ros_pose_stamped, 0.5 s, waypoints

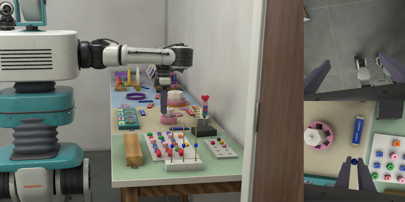R 306 -532 98, -1 -1 -100, -100 1 1, 17. L 406 172 312, 0 0 -100, 0 -100 0, 128. Base. Camera -1308 -262 556, 96 -13 -24, -13 -99 0
right_pose: {position: {x: 0.3057, y: -0.5324, z: 0.0983}, orientation: {x: 0.702, y: -0.712, z: -0.001, w: 0.005}}
right_gripper: {position: 0.0168}
left_pose: {position: {x: 0.4060, y: 0.1718, z: 0.3115}, orientation: {x: 1.000, y: 0.001, z: 0.000, w: 0.000}}
left_gripper: {position: 0.1280}
base: {forward: 0.0000, left: 0.0000, turn_left: 0.000}

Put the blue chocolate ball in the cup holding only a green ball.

right_pose: {position: {x: 0.4667, y: -0.4323, z: 0.0986}, orientation: {x: 0.703, y: -0.712, z: 0.000, w: 0.002}}
right_gripper: {position: 0.0138}
left_pose: {position: {x: 0.4061, y: 0.1718, z: 0.3116}, orientation: {x: 1.000, y: 0.001, z: 0.000, w: 0.001}}
base: {forward: 0.0002, left: 0.0000, turn_left: 0.000}
